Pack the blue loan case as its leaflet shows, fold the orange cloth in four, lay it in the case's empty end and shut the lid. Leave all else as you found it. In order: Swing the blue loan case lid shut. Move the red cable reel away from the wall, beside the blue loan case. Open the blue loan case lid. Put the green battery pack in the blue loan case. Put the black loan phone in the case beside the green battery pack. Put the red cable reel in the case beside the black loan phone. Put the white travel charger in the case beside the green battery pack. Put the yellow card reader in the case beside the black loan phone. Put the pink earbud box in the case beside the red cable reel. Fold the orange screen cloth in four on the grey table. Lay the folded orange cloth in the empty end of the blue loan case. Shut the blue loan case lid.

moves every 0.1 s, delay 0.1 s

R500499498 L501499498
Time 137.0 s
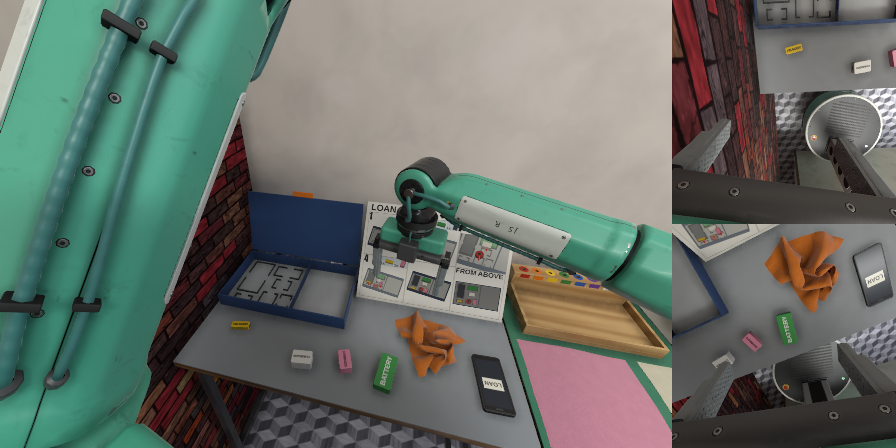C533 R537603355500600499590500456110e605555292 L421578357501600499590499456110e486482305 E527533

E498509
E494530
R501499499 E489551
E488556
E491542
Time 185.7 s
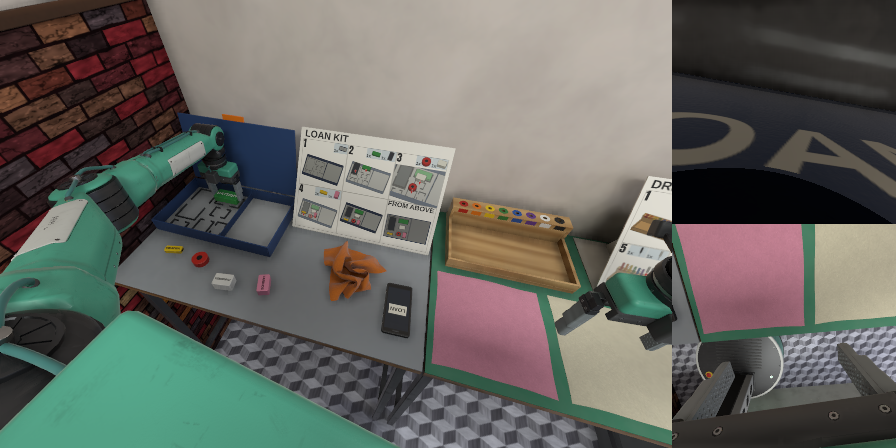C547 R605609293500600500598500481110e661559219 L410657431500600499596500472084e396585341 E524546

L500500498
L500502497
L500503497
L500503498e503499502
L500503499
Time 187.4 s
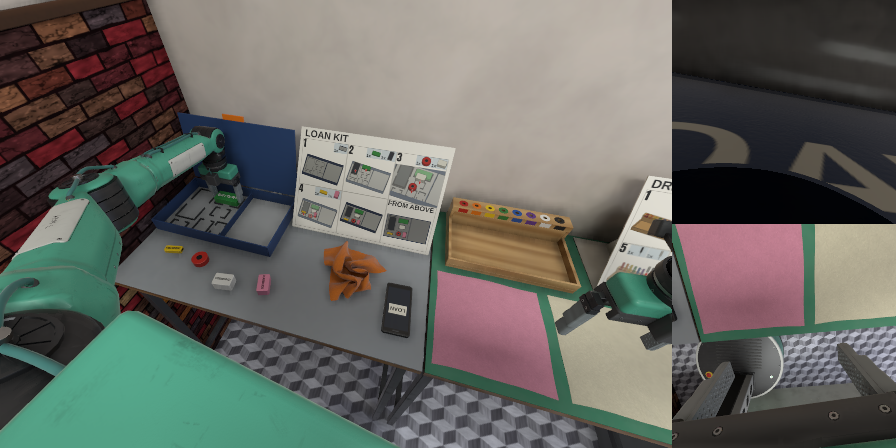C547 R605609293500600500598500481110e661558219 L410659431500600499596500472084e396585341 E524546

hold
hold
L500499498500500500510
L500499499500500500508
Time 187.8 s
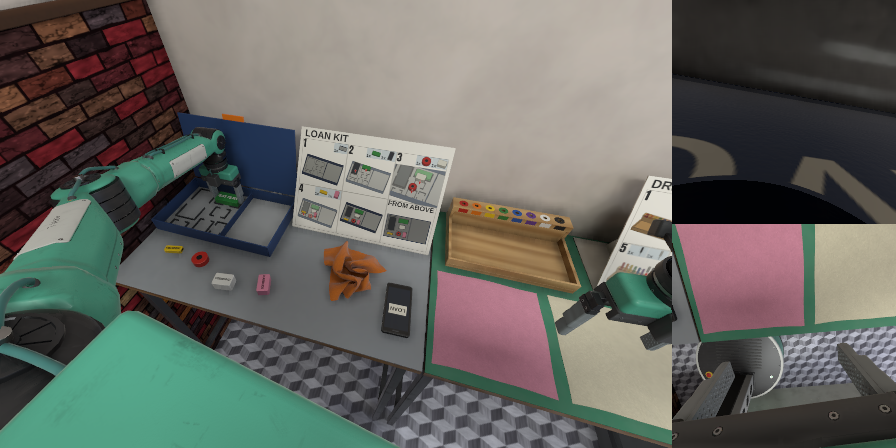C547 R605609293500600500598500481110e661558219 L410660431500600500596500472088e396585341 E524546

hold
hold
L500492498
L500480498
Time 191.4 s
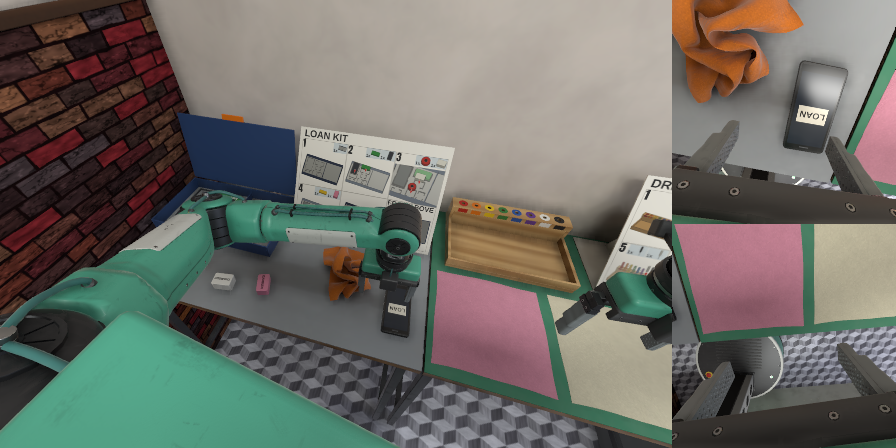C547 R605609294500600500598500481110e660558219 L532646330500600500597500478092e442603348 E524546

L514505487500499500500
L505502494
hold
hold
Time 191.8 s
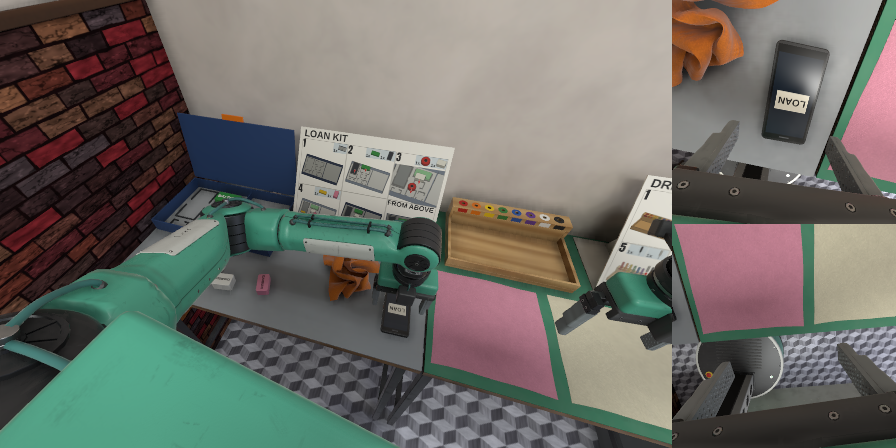C547 R605609294500600500598500481110e660558219 L536648327500600500598500478092e447605347 E524546

hold
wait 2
L498499501
L497499501
hold
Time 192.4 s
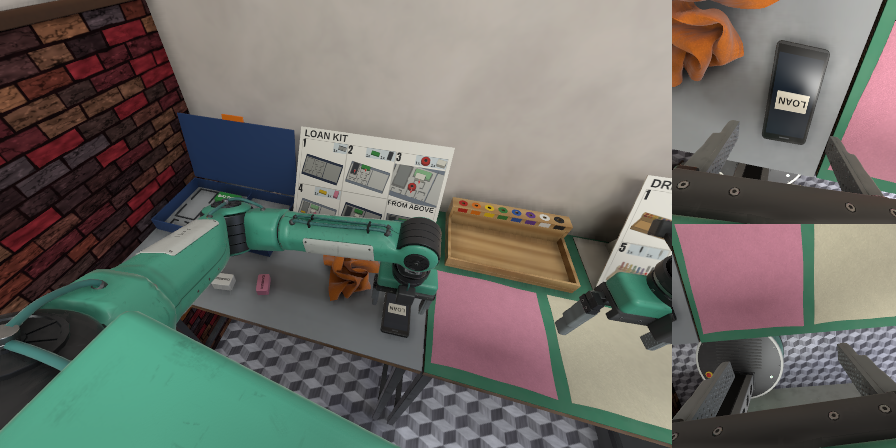C547 R605609294500600500598500481110e660558219 L536648327500600500598500478092e447605347 E524546

hold
hold
L503508506500501500492
L507518512
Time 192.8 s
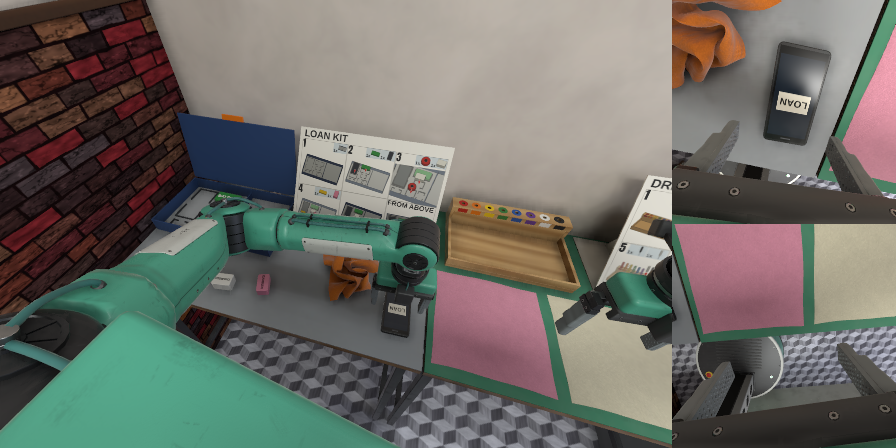C547 R605609294500600500598500481110e660558219 L537649328500600500598500478092e447605347 E524546

L508526514
L506530512500501499500
L503526507e500506496
L500519503
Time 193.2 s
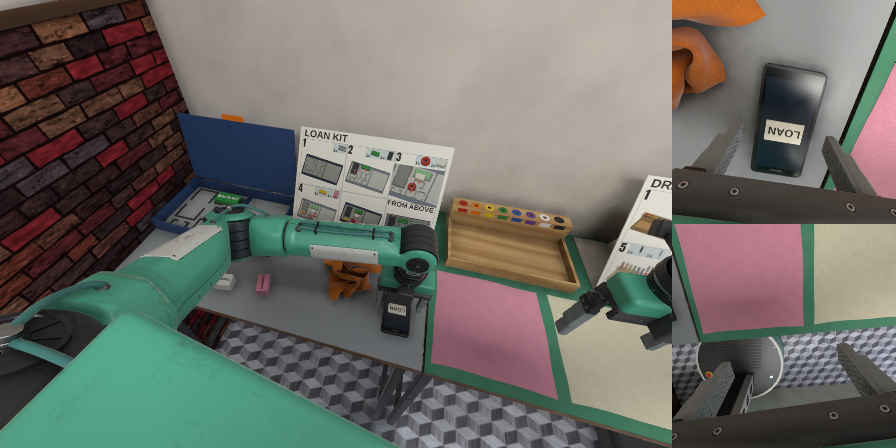C547 R605609294500600500598500481110e660558219 L539659333500600500597500477084e448608345 E524546

L499510500
hold
hold
hold
L499499500500500500460
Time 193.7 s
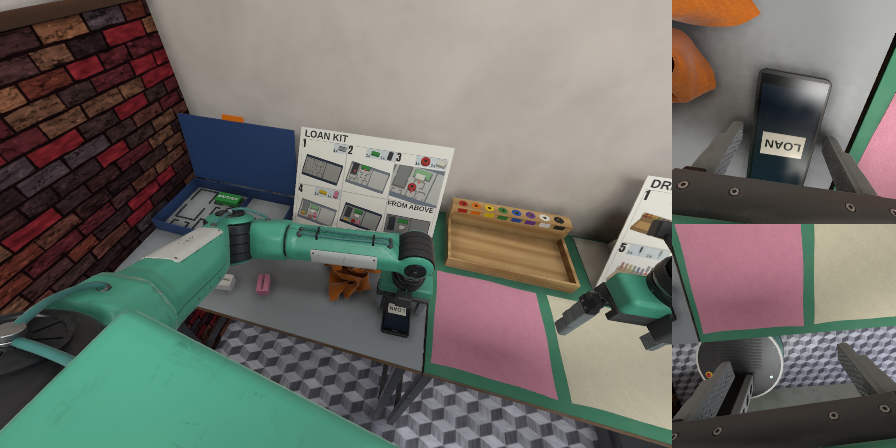C547 R605610294500600500598500481110e660559219 L539664333500600500597500477084e447609345 E524546

L499499500500500500460
L499499500500500500460
L499499499500500500490
L499499499500500500490
L499499499500500500490
hold
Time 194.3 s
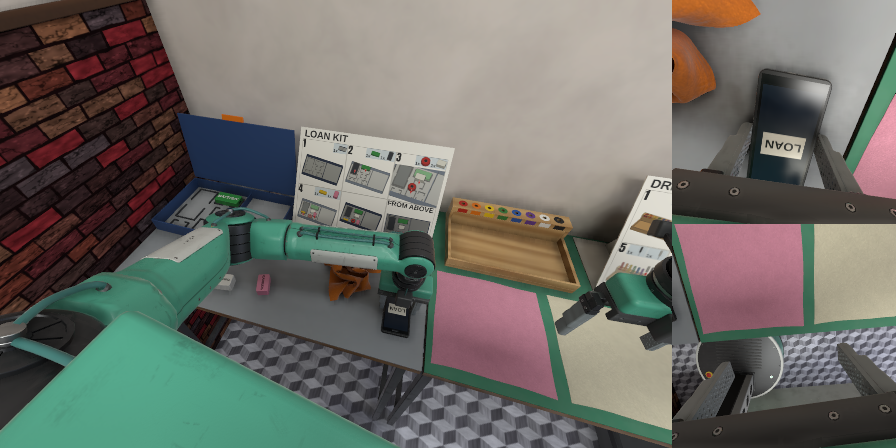C547 R605610294500600500598500481110e660559219 L539664333500600500597500477065e448609345 E524546

hold
hold
L499499500
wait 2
L499486500
L499471500
L498457500
L494453502
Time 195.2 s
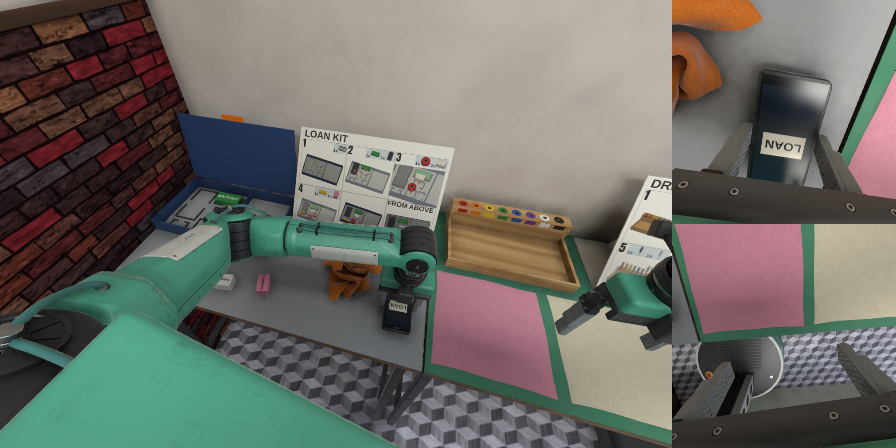C547 R605610293500600500598500481110e660558219 L540658333500600500597500477065e448607346 E524546

L479464511e482481510
L462481522e463484507
L452493528e451488502
L451498528500501500500e450490498
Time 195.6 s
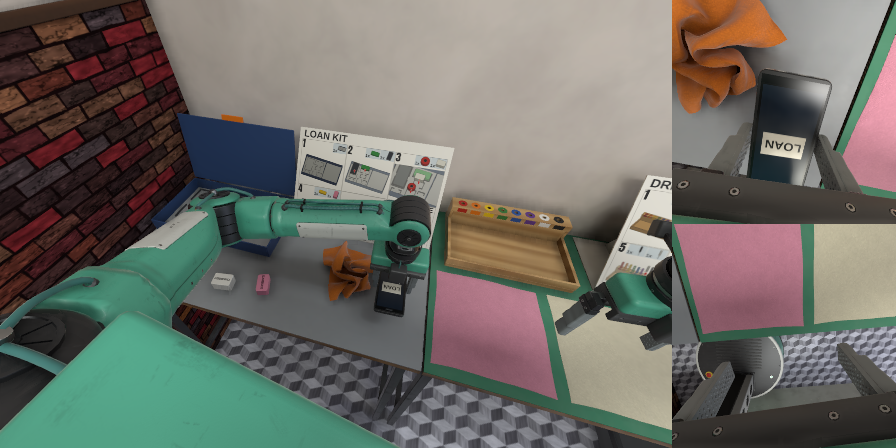C547 R604609294500600500598500481110e660558219 L529643340500600500597500477065e434599349 E524546

L451499528e451489495
L452499528e453488493
L452499529e454487491
L451499529e456487489
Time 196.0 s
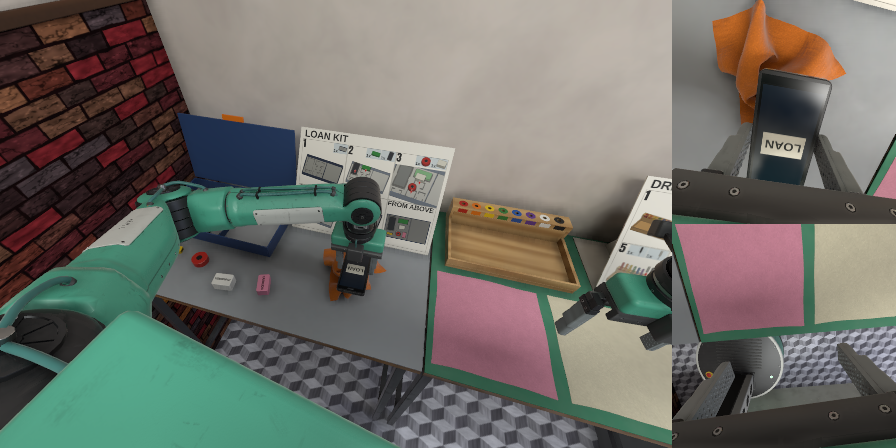C547 R605609293500600500598500481110e660559219 L511643351500600500597500476065e419595347 E524546

L452499529e459486488
L452499528500501500500
L452499528
L452499528
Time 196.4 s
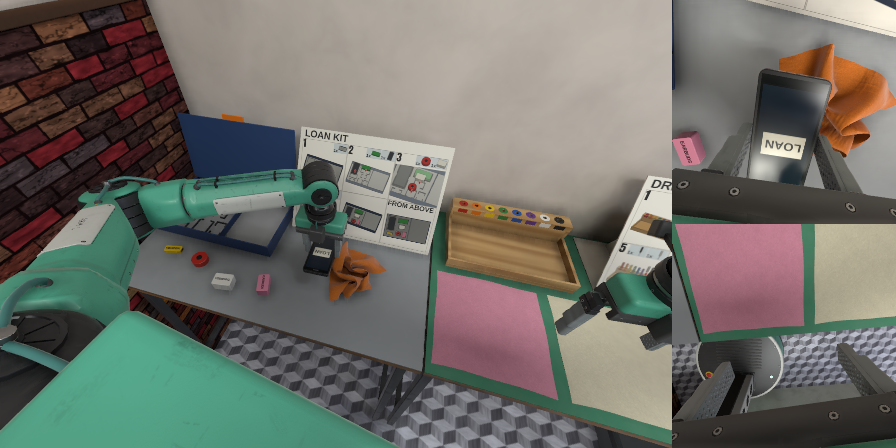C547 R605609293500600500598500481110e660558219 L488643365500600500597500475065e396588340 E524546

L452499529
L452499529
L452499528
L452499528500501500500
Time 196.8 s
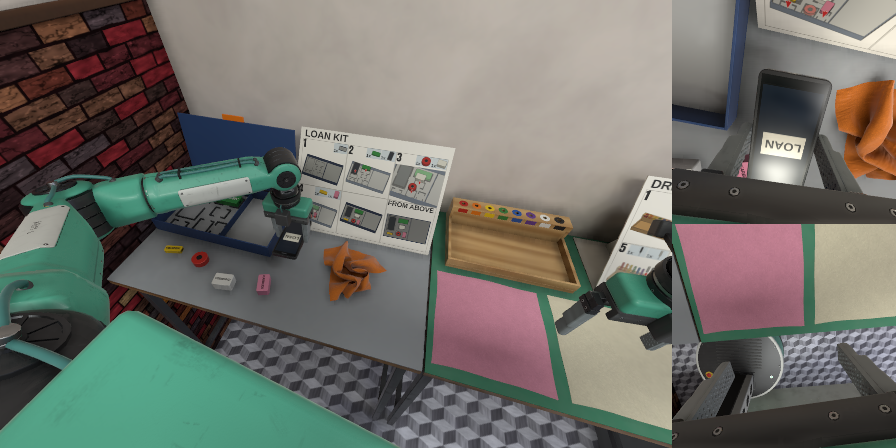C547 R605609294500600500598500481110e661558219 L468643377500600500597500475065e384582333 E524546

L452499528e482486489
L452499528
L452498529
L453498528
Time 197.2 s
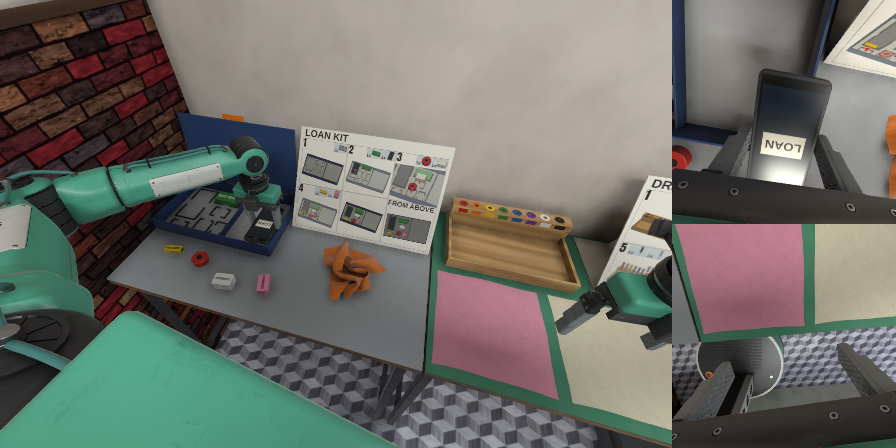C547 R605609294500600500598500481110e661558219 L447643390500600499596499474065e377577328 E524546

L452498528
L452499528501501501500
L453499527
L453499528
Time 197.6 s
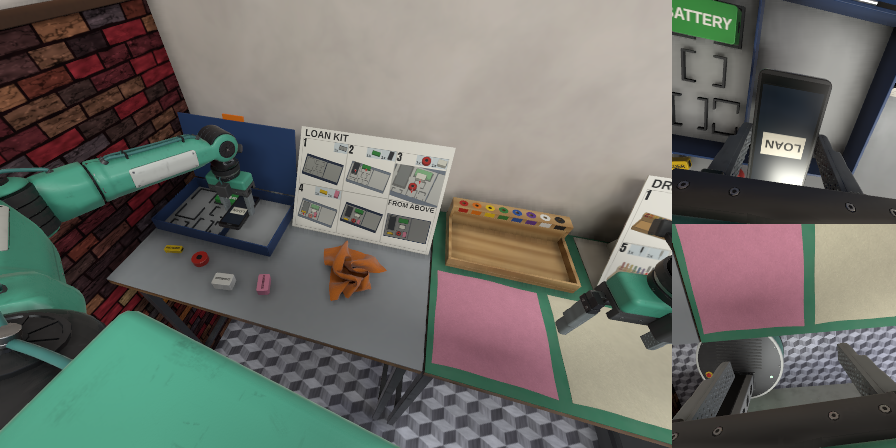C547 R605609294500600500598500481110e661558219 L427643402500600500596500473065e375575326 E524546

L453498528500500500500
L453498528e507499507
L453498528e510499510
L454499528501501501500e514503514
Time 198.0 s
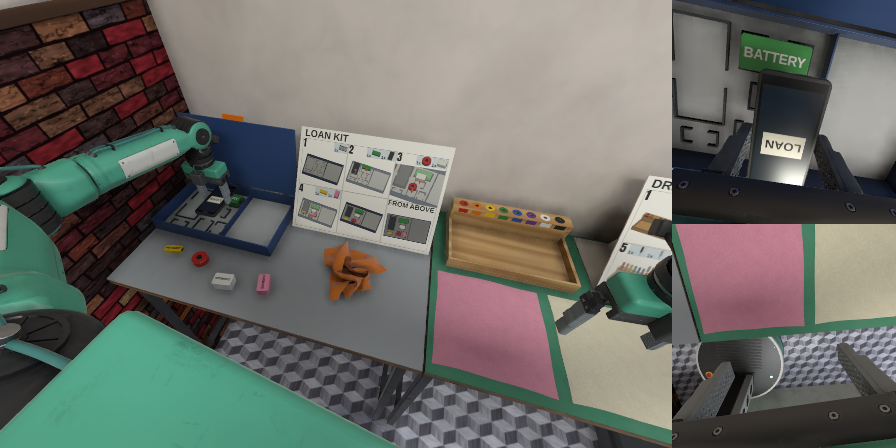C547 R605609294500600500598500481110e661558219 L409643413500600499596500473065e376575327 E524546

L454503528e519505517
L458508527
L468521519
L482532511
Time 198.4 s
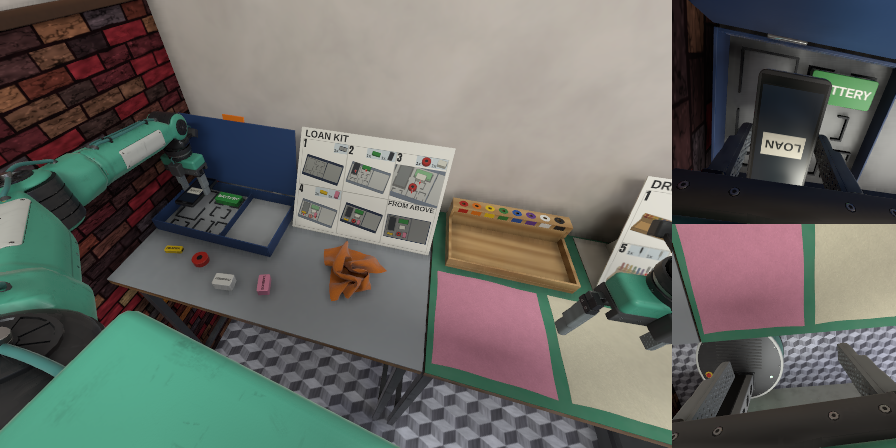C547 R605609294500600500598500481110e661559219 L389646425500600499596500472065e383577333 E524546

L493530504
L500521500
L502510498500500500500
L502502498
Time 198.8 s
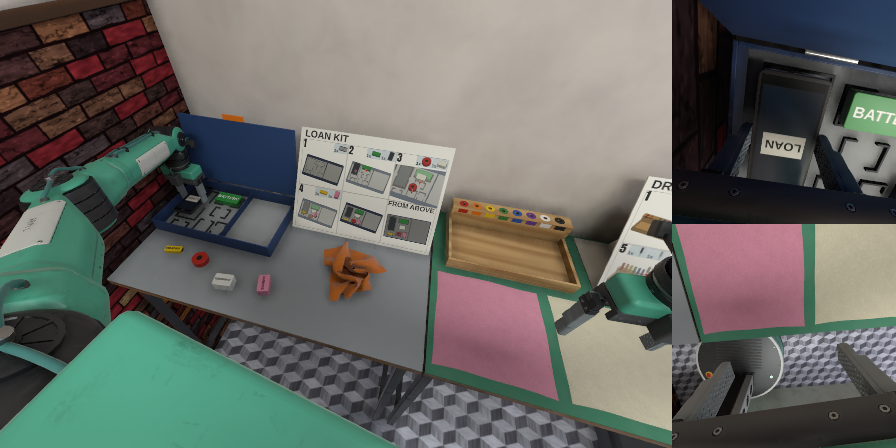C547 R605609293500600500598500481110e661559218 L383658428499600500596501472065e390582337 E524546

hold
hold
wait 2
L502497498
L503497498
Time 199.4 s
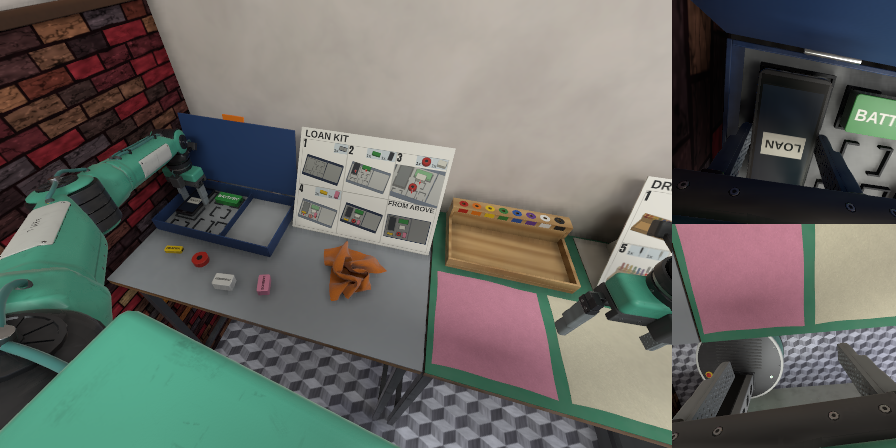C547 R605609293500600500598500481110e661559219 L384659428500600500596500472065e390583337 E524546

hold
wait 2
L500499498
L500500498
L500502498
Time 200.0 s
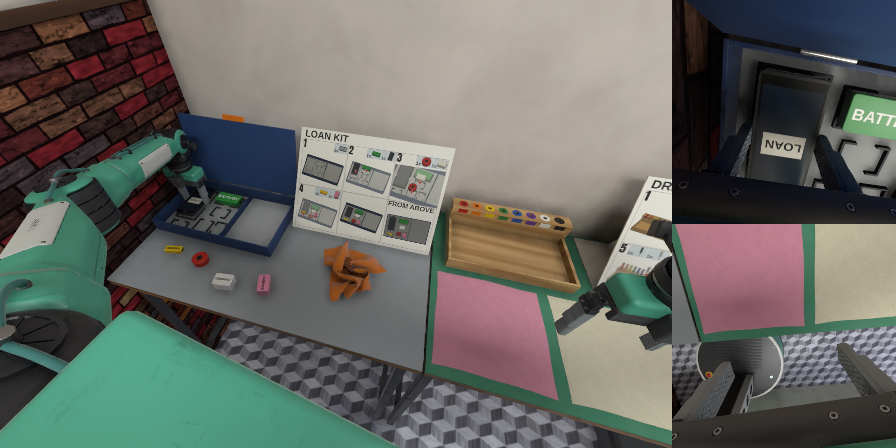C547 R605609293500600500598500481110e661559219 L384659428500600500596500472065e390583337 E524546

L500503498
L500503499
L501502499
L501502499501501499500
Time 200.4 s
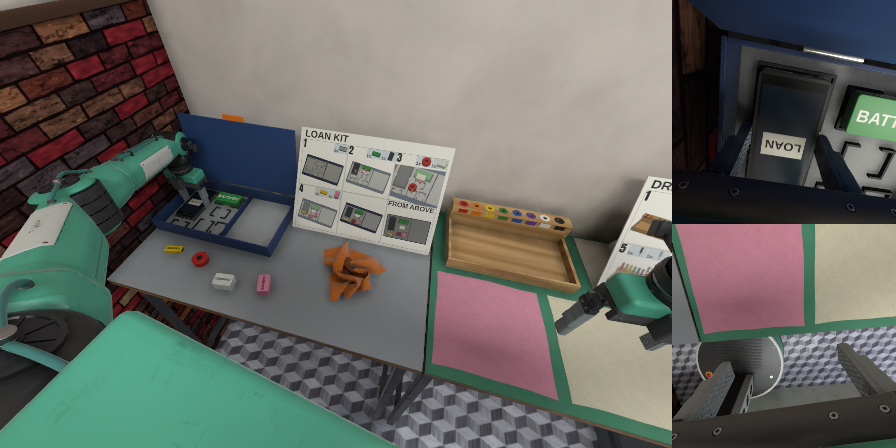C547 R605609294500600500598500481110e661559219 L384661428499600499596500472065e391584338 E524546

hold
hold
hold
L501498499501500500500
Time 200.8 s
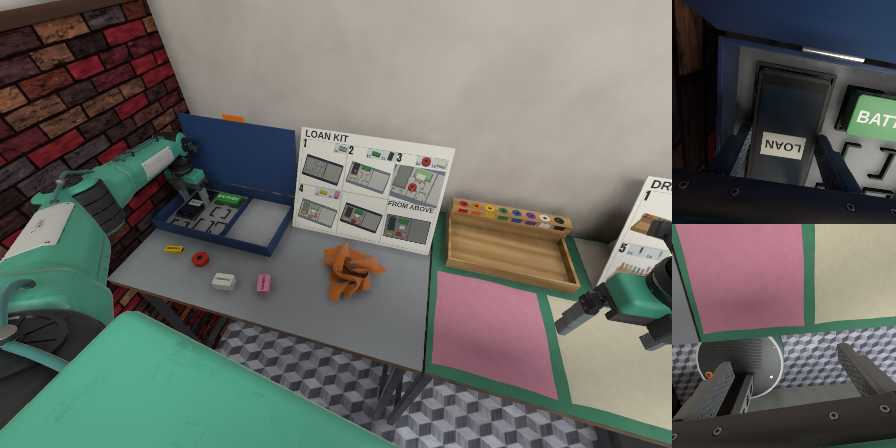C547 R605610294500600500598500481110e661559219 L384661428500600499596500471065e391584338 E524546

L501495499
L500495499
L500496500
L501499500
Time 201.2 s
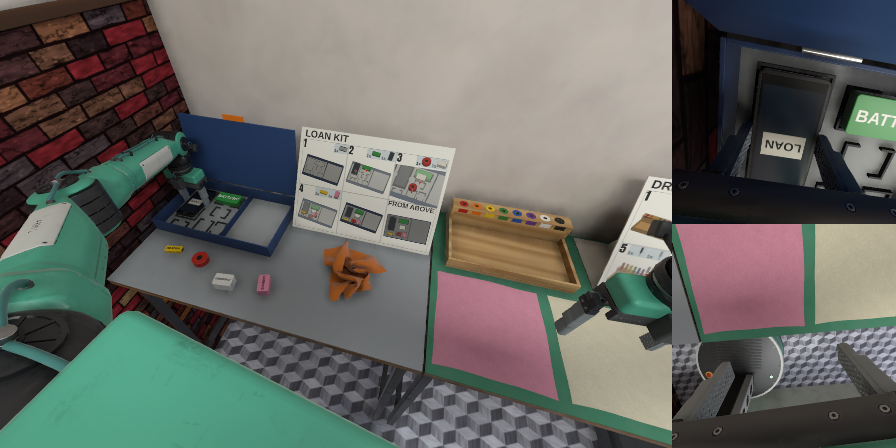C547 R605609293500600500598500481110e661559219 L384660428500600500596500471065e391584337 E524546

L501500499
L501501498
L501501498
hold
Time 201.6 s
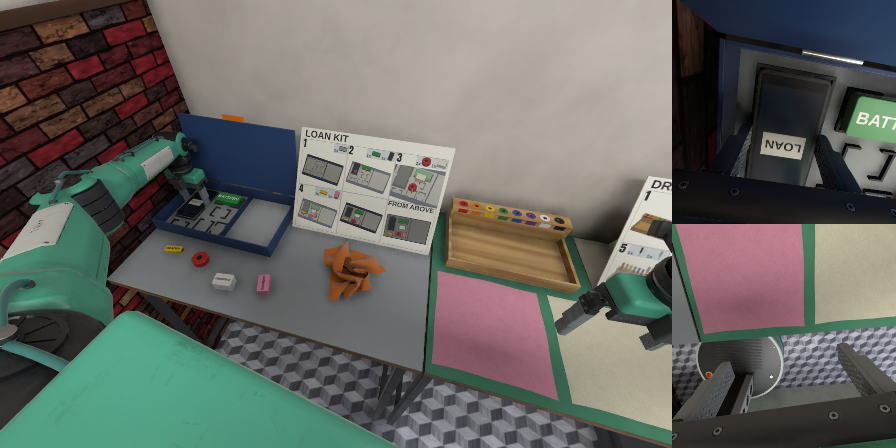C547 R605609294500600500598500481110e661559219 L384661428500600500596500471065e391584338 E524546

hold
hold
L500498499500500500500
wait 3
L501499499500500500510
L501499499500500500508
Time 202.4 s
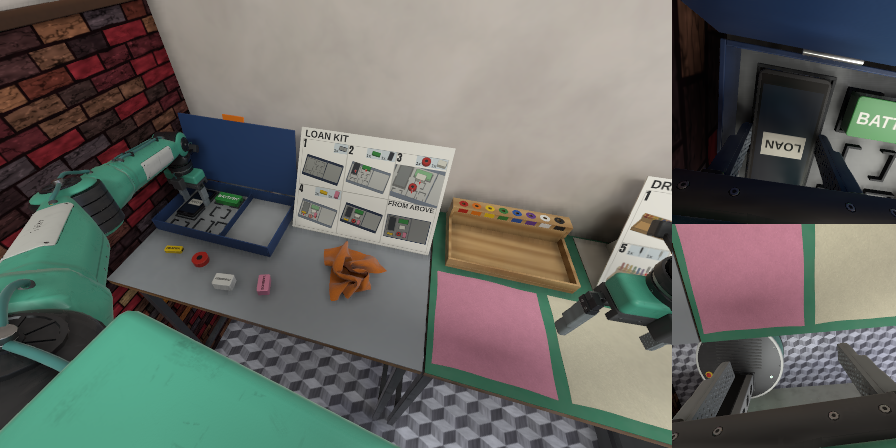C547 R605609294500600500598500481110e661559219 L384661428500600500596500471065e391584338 E524546

hold
hold
L500494498
L500484498
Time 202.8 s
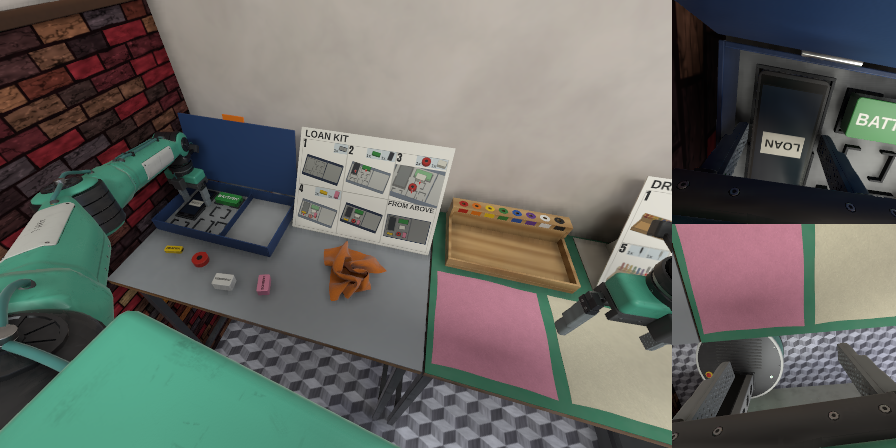C547 R605609293500600500598500481110e661559219 L384661428500600500596500471073e391584338 E524546

L501471497
L502459495
L505458487
L511474470
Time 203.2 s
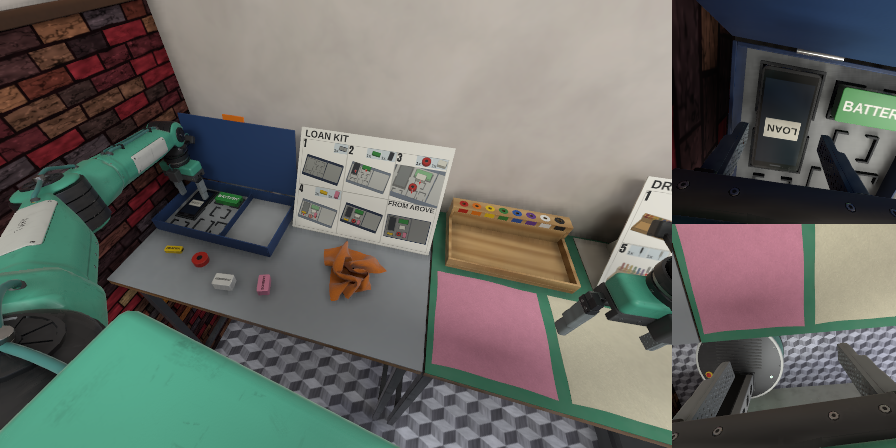C547 R605609293500600500598500481110e661559219 L385650428500600500596500471073e386580335 E524546

L516490455
L519497448
L520499447
L520500447
